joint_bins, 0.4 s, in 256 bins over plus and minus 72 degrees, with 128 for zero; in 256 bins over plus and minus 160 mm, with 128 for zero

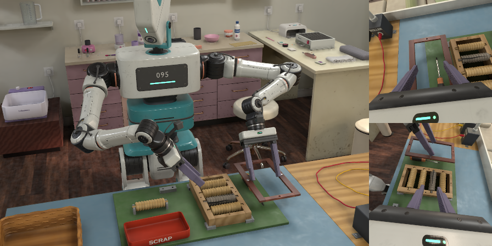R joints 61 16 -50 80 -99 82 -41, 521 47 137, -1 63 -78, 100 2 0, 42. L joints 76 71 -89 126 48 -66 -115, 501 300 98, 57 2 -82, 2 -100 0, 87. Torso joints 372. Base. Camera 1748 -249 927, -89 18 -42, 21 98 -3

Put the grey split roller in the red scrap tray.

129 113 121 110 122 120 124 84 128 128 128 128 128 128 128 180 128 128 128 128
